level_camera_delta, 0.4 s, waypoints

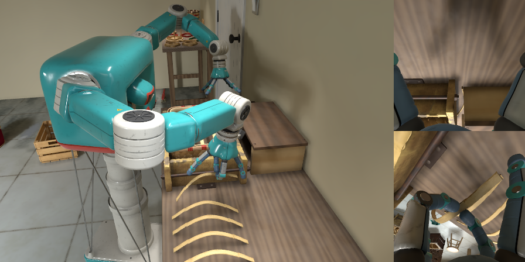R 42 525 670, -20 98 -2, 11 0 -99, 6, tips 0 -9 112, 80 0 120, 0 10 111, -80 0 120. L 96 532 1287, 3 97 -24, 62 17 76, 126, tips 0 105 99, 104 0 100, 0 -104 100, -104 0 100. Base. Camera 628, -2 49 87, 100 3 0

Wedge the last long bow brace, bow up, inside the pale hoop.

R501495500501499499494t500504497i500500500m500494496r500500500 L500500500t500500500i501500498m500499498r498500498
